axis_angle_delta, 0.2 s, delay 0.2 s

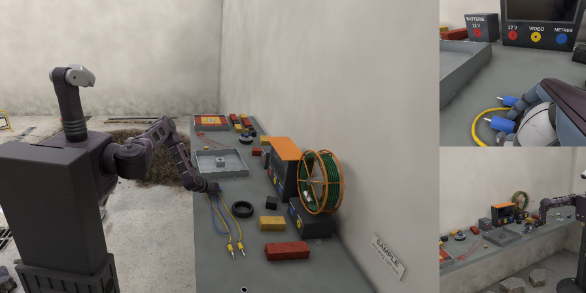R 459 -362 11, 62 16 -77, 25 -97 0, 10, tips 13 23 104, 13 56 105, 5 37 63, -8 33 56, -18 33 50. Base. Camera -631 -545 776, 90 12 -43, 16 -99 4

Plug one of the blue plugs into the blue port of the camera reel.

position: -0.1 0.0 -0.2; gripper: 1.8; thumb: -0.1 -0.6 0.1; index: -0.1 0.3 0.1; middle: 0.0 0.0 0.0; ring: 0.0 0.0 0.1; little: 0.0 0.0 0.0
